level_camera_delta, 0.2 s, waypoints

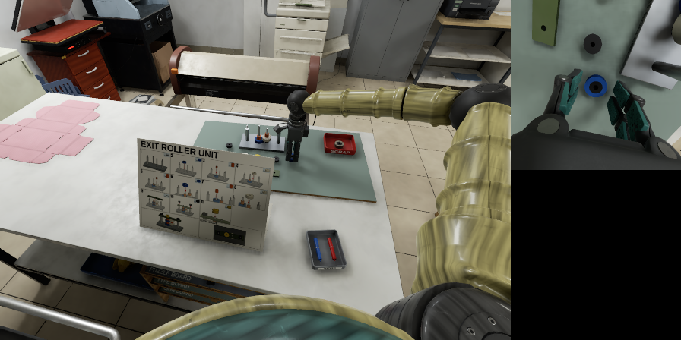R 153 677 760, 0 100 0, 14 0 99, 55. Base. Head -24 46. Camera 725, 0 72 70, 100 0 0

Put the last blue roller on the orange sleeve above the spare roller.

R501514500500500500500 B500500500 E500500
